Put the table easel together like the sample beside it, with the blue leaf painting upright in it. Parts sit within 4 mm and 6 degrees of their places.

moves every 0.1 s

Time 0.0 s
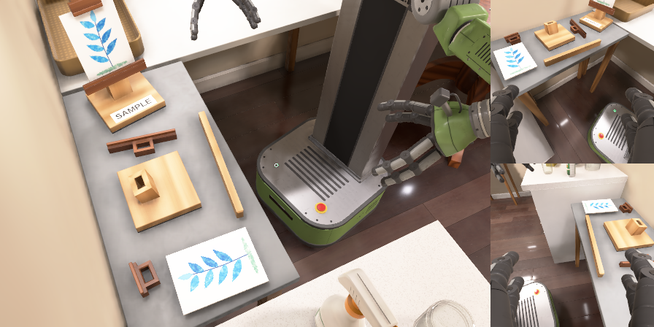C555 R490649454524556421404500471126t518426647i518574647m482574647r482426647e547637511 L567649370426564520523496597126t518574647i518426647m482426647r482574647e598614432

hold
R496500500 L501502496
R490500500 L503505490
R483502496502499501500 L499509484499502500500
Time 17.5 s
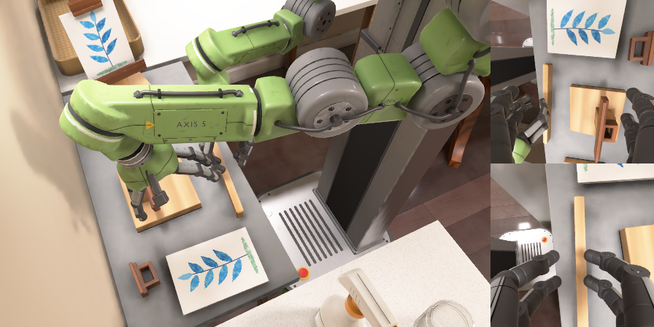C555 R492689386513593465406500466029t518477647i518522646m482522646r482478646e539645461 L469659350524596514412527461126t519574646i518426646m482426646r482574647e530603356

R488518492499500501500
R494516496
R499514500
R502510501
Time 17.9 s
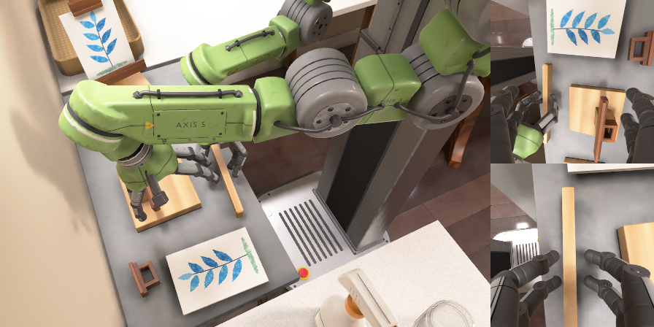C555 R489696384513593464406500466029t518477647i518522646m482522646r482478646e537646459 L469659350524596514412527461126t519574646i518426646m482426646r482574647e530603356

R502506500500500500500
R501502500
hold
hold
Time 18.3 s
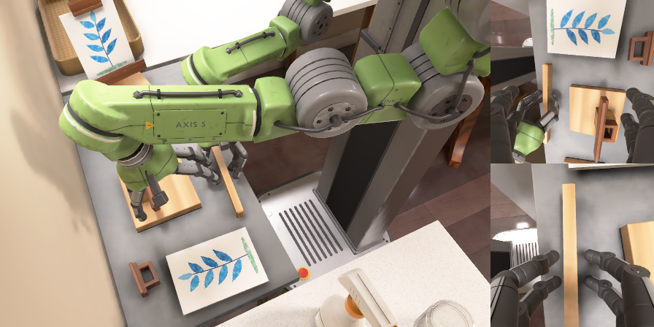C555 R490697384513593464406500466029t518477647i518522646m482522646r482478646e537646459 L469659350524596514412527461126t519574646i518426646m482426646r482574647e530603356

hold
Rt500503500i500498500m500498500r500502500 L500500500503497502500
R501498501t500508500i500492500m500492500r500508500 L498502499507493505500
Rt500504500i500497500m500497500r500503500 L496506498512488508500
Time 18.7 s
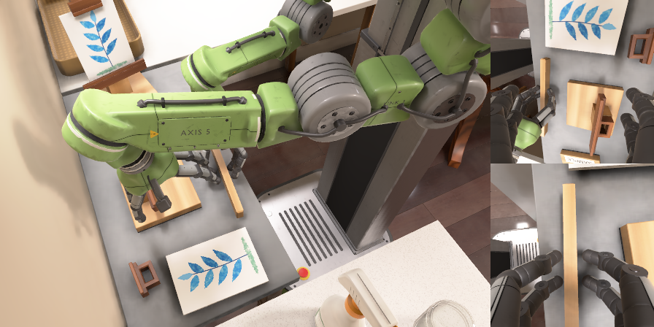C555 R490697384513592464406500466021t518482647i518519646m482519646r482481646e538646459 L468659350518596522414526457126t519574646i518426646m482426646r482574647e531604355

Rt500510496i500486495m500486495r500514495 L494508496517483511500
Rt500502500i500498500m500498500r500502500 L493508495519480513500
Rt500503501i500497501m500497501r500503501 L493507495520479514500
Rt500508497i500488496m500488496r500512496 L493508495520479514500
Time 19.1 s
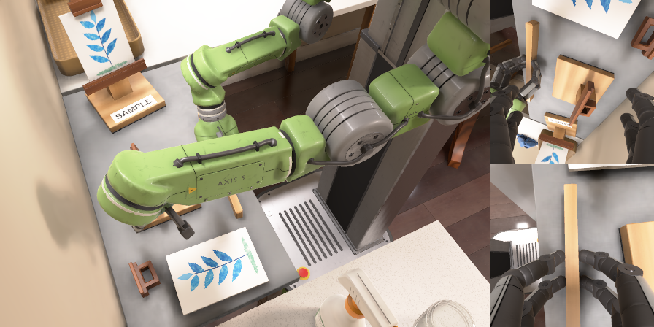C555 R490697384513592464406500466014t518485646i518515646m482515646r482485646e538646459 L464662349494588547423525442126t519574646i518426646m482426646r482574647e539612350

R501498500t500521489i500469483m500469483r500531483 L492509496520478513500
R501492501t500531479i500457468m500457468r500543468 L492509497520478513500
R503484502t500529482i500459471m500459471r500541471 L493510498520477513500
R509477506499499501500t500529482i500459470m500459470r500541470 L493511498520477513500
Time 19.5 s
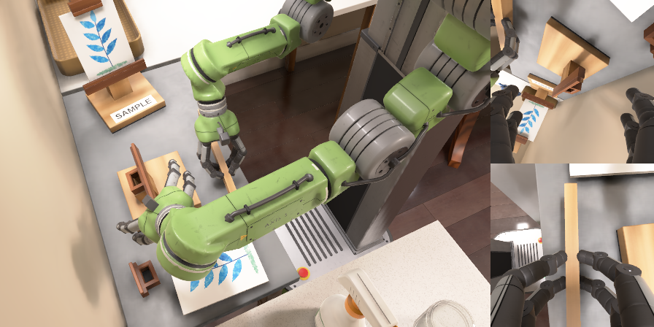C555 R490694384513592464406500466009t518488645i518513645m482513645r482488645e538645460 L460666348460567563439532427126t519574646i518426646m482426646r482574647e550621350

R513474510498496502500i500458470 L493511499519477512500
R508476509496490504500i500458469m500458469 L493510500519477512500
R499479506494484507500 L493510501519476512500
R489483501492478510500 L493509499518476511500
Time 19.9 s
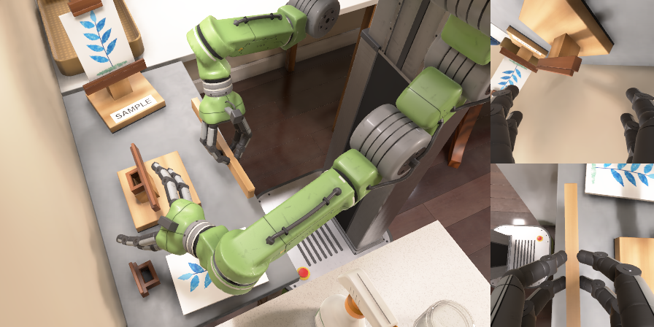C555 R492683388512591459414489450009t518488645i518513645m482513645r482488645e541644462 L455670347426537557462547420126t519574646i518426646m482426646r482574647e560629355

R482485498490475512500 L494508498517475510500
R480485497489475513500 L495506497517474509500
R481485497490476514500 L497505497518474507500
R481485498490475515500 L499504497518474504500
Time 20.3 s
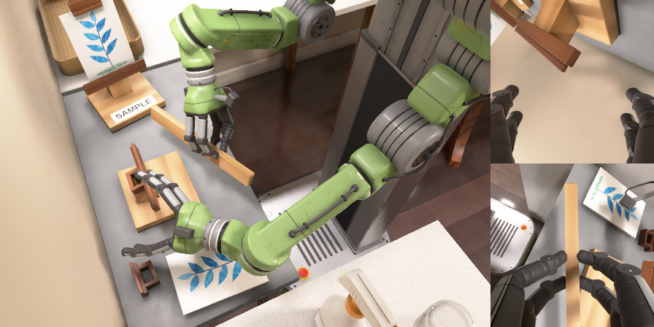C555 R483676386512586450442465427009t518488645i518513645m482513645r482488645e538645458 L452672344406516532485564425126t519574646i518426646m482426646r482574647e570634362

R482485498489476515500 L501503497519474502500
R482486497489476515500 L503503497520474500500
R482486497489477515500 L506502496520475497500
R481484496488477516500 L508501496521476495500
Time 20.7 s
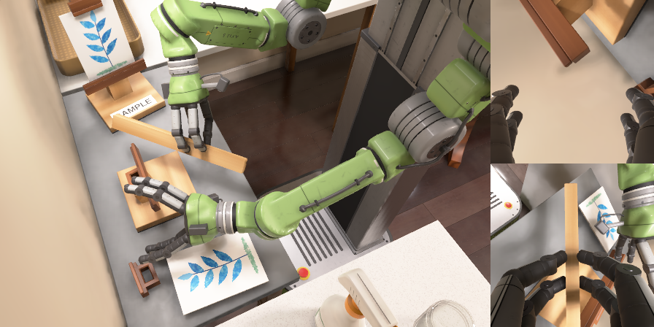C555 R475670384513579440480443421009t518488645i518513645m482513645r482487645e533645455 L453673340401514499512583446126t519574646i518426646m482426646r482574647e580635367

R481484496487477517500 L508500496522477495500
R482485496487478517500 L510500495522477494500
R483486497488478517500 L511499493521478494500
R483487497488478518500 L511498492521478494500e507492496
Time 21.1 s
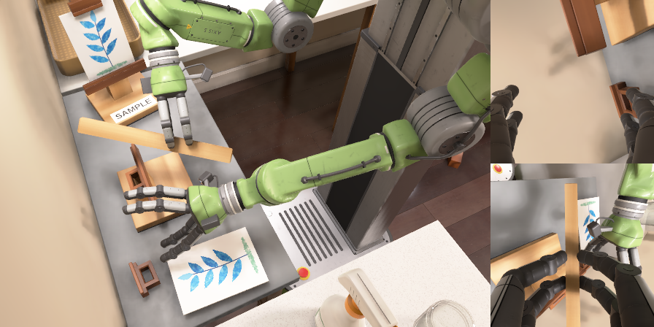C555 R468664382516571431516429431009t518488645i518513645m482512645r482487645e526645452 L457674338406525476531592477126t519574646i518426646m482426646r482574647e587632367

R483487496487478518500 L512499491521477493500e502494496
R484486495486479518500 L512500492521477493500
R484486494486480519500 L512500492520477493500
R483485493485480519500 L513501492520477492500
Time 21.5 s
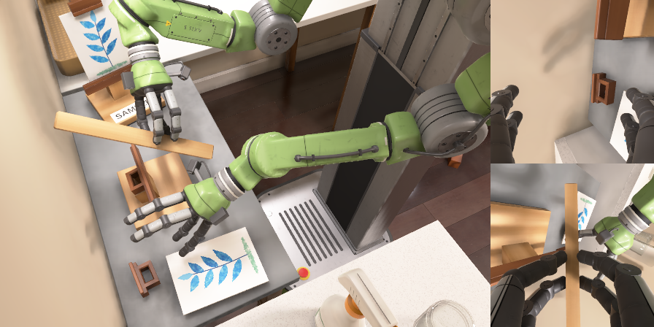C555 R460658379522559423558428461009t518488645i518513645m482512645r482487645e517645449 L463674333424547456541588523126t519574646i518426646m482426646r482574647e587629366

R481483492485480519500 L514502493521477492500
R479482491484480518500 L514504495521476492500
R478482490484480518500 L514504496521476492500
R475483490484481518500 L514505497521477492500
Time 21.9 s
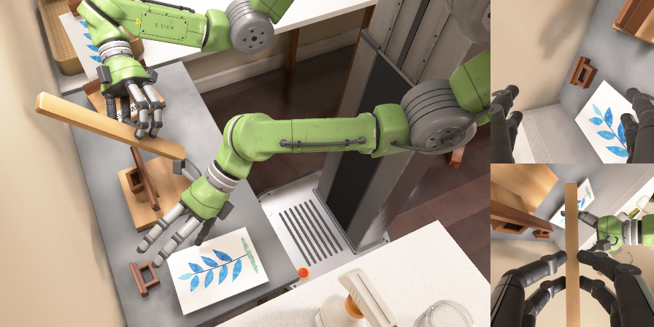C555 R451650375532547418582442499009t518488645i518513645m482512645r482487645e504642446 L469677331446570452535570562126t519574646i518426646m482426646r482574647e581626365

R473485489484481519500 L515506498521477491500
R473490490484482519500 L517507499521477491500
R474494490485483518500 L518506499521477492500
R479499492488486516500 L519507498520476492500
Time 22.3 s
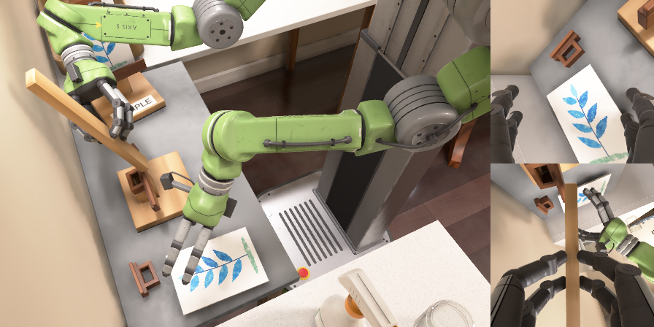C555 R439646370543538418589469533009t518488645i518513645m482512645r482487645e487634442 L477681331470588463516542589126t519574646i518426646m482426646r482574647e573623365

R486503495491490513500 L519507498520476492500
R494505498495495508500 L520506498520476492500
R499505499 L521506499519476492500
R502503500500500501500 L520505499518476492500
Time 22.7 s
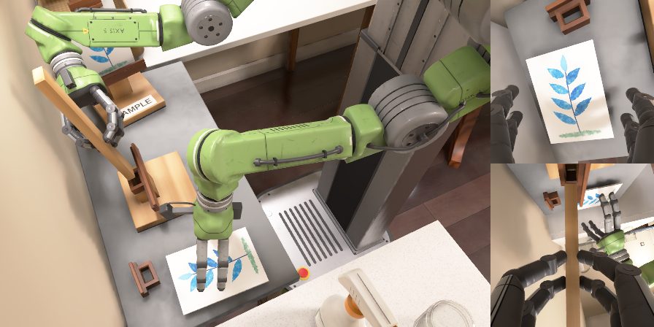C555 R436649369546537419589479541009t518488645i518513645m482512645r482488645e482631440 L485684331489598481489518598126t519574646i518426646m482426646r482574647e567621363

L518503499517477493500e486501492
L513502499513482495500e490503494
L509502500508489496500e494501496
L505500500504495498500e496499497
